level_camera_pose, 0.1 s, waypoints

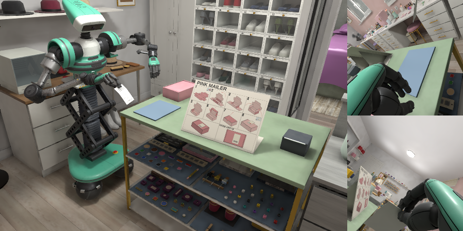R -302 524 1431, 77 53 -35, 48 -85 -23, 0, tips 16 42 124, 24 53 125, 7 52 125, -10 43 56, -22 42 50. L -139 587 1834, 4 98 -18, -14 18 97, 14, tips 15 -33 125, 21 -61 125, 4 -61 125, -12 -62 121, -28 -64 109. Base. Camera 1594, 1 44 90, 100 -3 0
R425631608577553465548415477000t500500500i500500500m500500500r500500500l500500500 L465647708504598482486518597014t500500500i500500500m500500500r500500500l500500500 B500500500

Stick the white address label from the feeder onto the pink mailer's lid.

R425631608576553463548415477000t502517493i497490495m498489494r500499500 L465647708504598483485518597014t501501499 B497579503
